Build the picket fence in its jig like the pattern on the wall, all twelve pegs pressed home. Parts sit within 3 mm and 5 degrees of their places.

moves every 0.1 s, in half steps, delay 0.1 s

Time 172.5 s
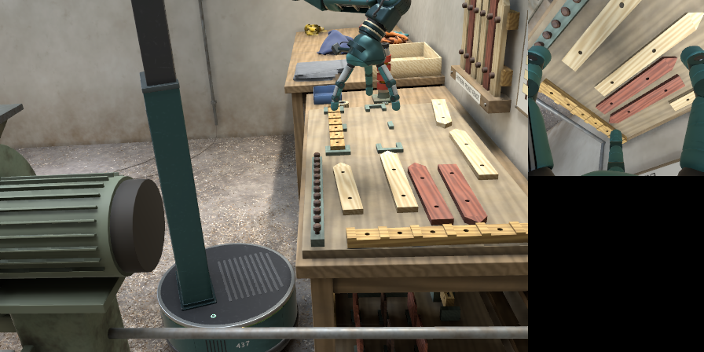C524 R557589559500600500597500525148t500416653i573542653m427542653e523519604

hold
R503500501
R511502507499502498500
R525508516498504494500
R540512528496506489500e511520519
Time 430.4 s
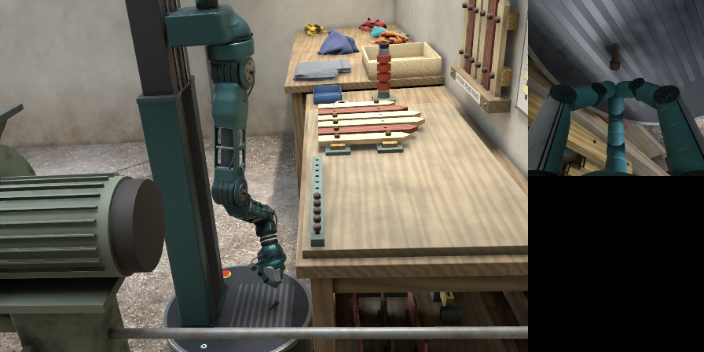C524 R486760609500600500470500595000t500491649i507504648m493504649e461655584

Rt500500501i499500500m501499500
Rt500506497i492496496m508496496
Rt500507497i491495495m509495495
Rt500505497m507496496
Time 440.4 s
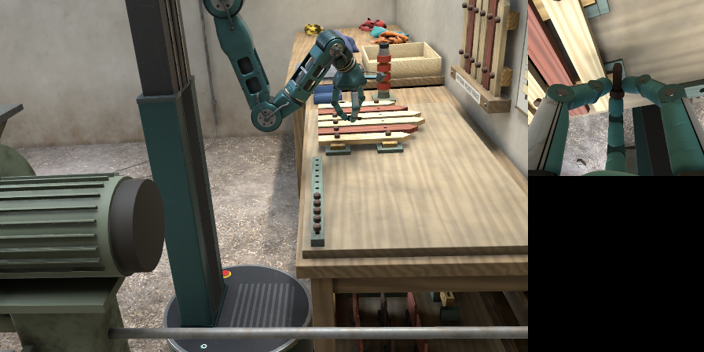C524 R557619615503600504420504440014t500486652i514508652m486508653e493607606

R542540412497544503500
R541550416497542503500
R540556423495540504500
R533554441496532501500
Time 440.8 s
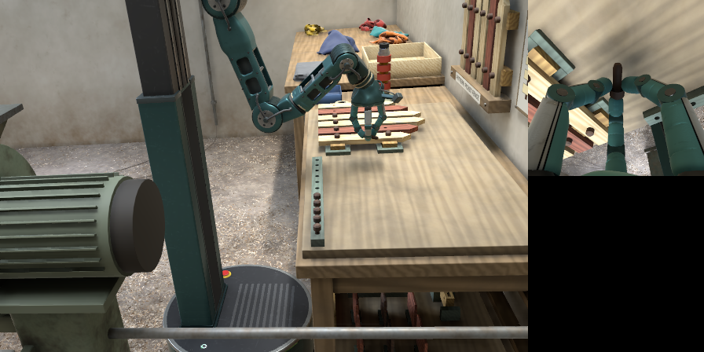C524 R566628596501600502405501469014t500486652i514508652m486508653e495607602

R526546461496522501500
R512544481498512501500
R504542494
R500538500
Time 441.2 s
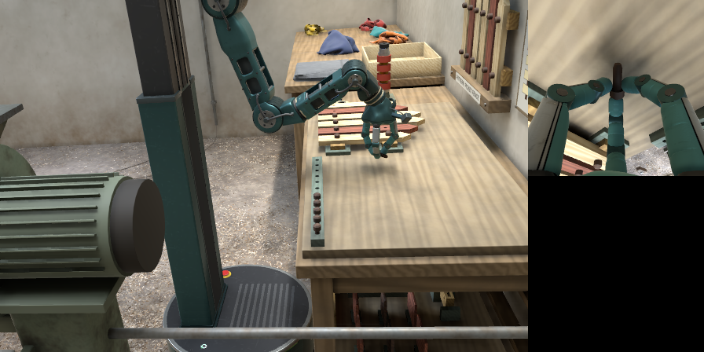C524 R571638588499600501401499483014t500486652i514508652m486508653e496607600

R499532503
R499526503
R501520502i496496498m506495496
R500512500i496496498m506495496
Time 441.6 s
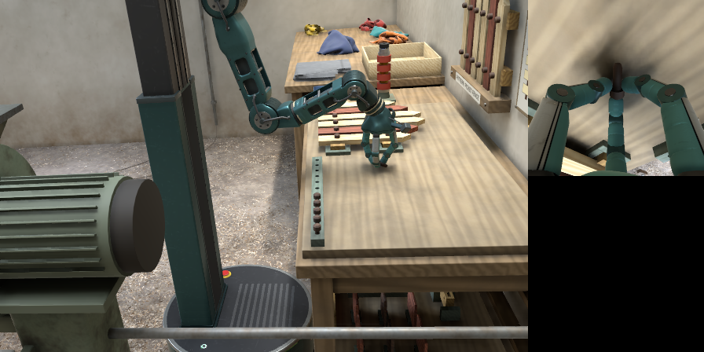C524 R570644588499600501401500483014t500486652i514508652m486508653e493607601

R500504500t500503499i497497499m505496497
Rt500501500i499499500m502499500
Rt500499500i501500500m500500501
R500500500t500499500m499501500
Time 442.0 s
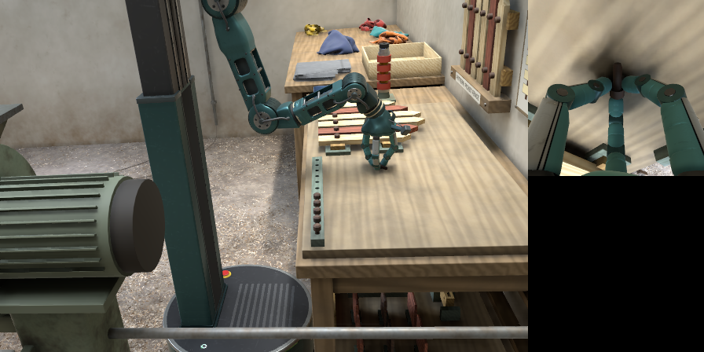C524 R571646588500600501401500483016t500485653i515508653m486508653e493607601

Rt500498499i502501499m499501499
Rt500497499i502501499m498501499
Rt500494500i505503500m495503500
Rt500492500i506503500m494503500
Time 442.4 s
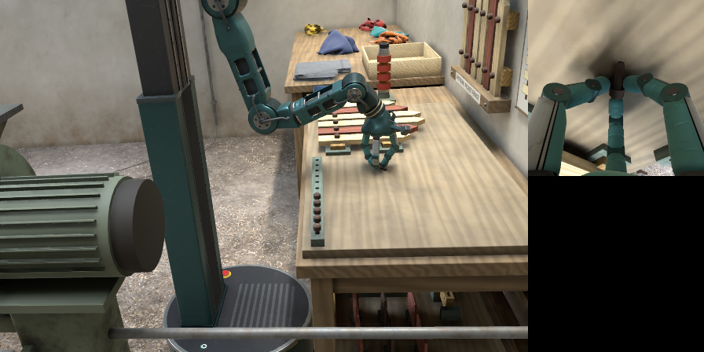C524 R571646588500600501401500483020t500482652i517510652m484509653e493607601

hold
Rt500497500i502501500
hold
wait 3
R500488500
